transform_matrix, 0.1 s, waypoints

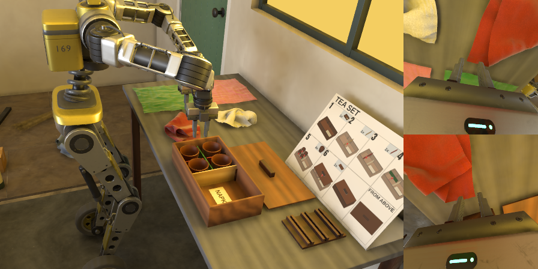R 375 -215 45, -1 -1 -100, 99 -12 -1, 32. L 407 -2 45, 0 0 -100, -100 -8 0, 32. Base. Camera -58 -1337 803, 31 79 -53, 94 -32 7
right matrix: 0.124 0.992 -0.006 0.375 0.992 -0.124 -0.005 -0.215 -0.006 -0.005 -1.000 0.045; gripper: 0.032
left matrix: 0.076 -0.997 0.000 0.407 -0.997 -0.076 0.004 -0.002 -0.004 -0.001 -1.000 0.045; gripper: 0.032
base: 0.000 0.000 0.000

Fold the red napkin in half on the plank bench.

right matrix: 0.096 0.995 -0.005 0.373 0.995 -0.096 -0.004 -0.215 -0.005 -0.005 -1.000 0.033
left matrix: 0.079 -0.997 0.004 0.406 -0.997 -0.079 0.003 -0.004 -0.002 -0.004 -1.000 0.033
